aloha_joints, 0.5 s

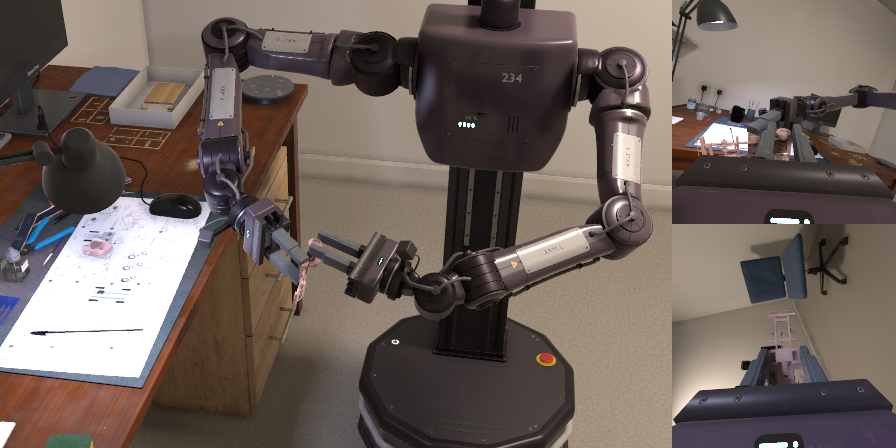R joints 54 96 -75 112 -2 34 168, 509 -289 148, 57 77 -29, -25 -17 -95, 44. L joints 56 6 -72 67 -17 46 -116, 484 -256 181, -21 -95 24, -94 26 20, 23. Torso joints 573. Camera 1766 17 1064, -83 -16 -54, -19 98 0
[0.983, 0.104, -1.251, 1.175, -0.304, 0.798, -2.028, 0.21, 0.934, 1.680, -1.312, 1.953, -0.040, 0.600, 2.932, 0.40, 0.573]

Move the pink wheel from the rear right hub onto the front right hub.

[0.983, 0.106, -1.254, 1.177, -0.307, 0.797, -2.027, 0.14, 0.935, 1.680, -1.312, 1.953, -0.039, 0.600, 2.937, 0.32, 0.573]
